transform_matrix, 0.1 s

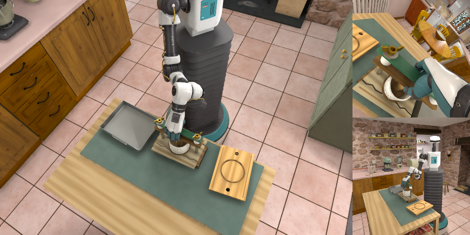R 515 -361 172, 0 1 -100, 74 -67 0, 33, tips 16 20 124, 19 69 125, 4 68 126, -12 66 122, -27 63 109. Base. Camera 1010 -525 1167, -50 16 -85, 38 92 -5
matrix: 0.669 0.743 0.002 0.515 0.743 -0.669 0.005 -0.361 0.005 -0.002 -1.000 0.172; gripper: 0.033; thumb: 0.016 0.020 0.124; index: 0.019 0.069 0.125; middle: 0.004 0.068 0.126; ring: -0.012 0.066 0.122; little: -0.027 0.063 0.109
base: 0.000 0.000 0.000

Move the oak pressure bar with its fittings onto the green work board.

matrix: 0.671 0.741 0.002 0.514 0.741 -0.671 0.005 -0.361 0.005 -0.002 -1.000 0.176; gripper: 0.019; thumb: 0.019 0.065 0.105; index: 0.020 0.042 0.116; middle: 0.005 0.054 0.120; ring: -0.012 0.058 0.119
